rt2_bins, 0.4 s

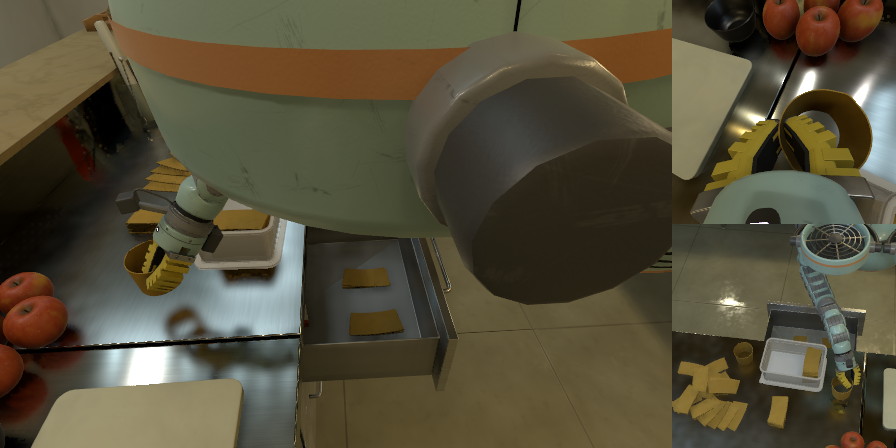R 22 586 306, -34 59 -74, 87 50 0, 0. Camera -386 303 725, 77 0 -63, -3 -100 -5

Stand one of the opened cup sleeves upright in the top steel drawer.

0 128 129 160 128 128 128 255
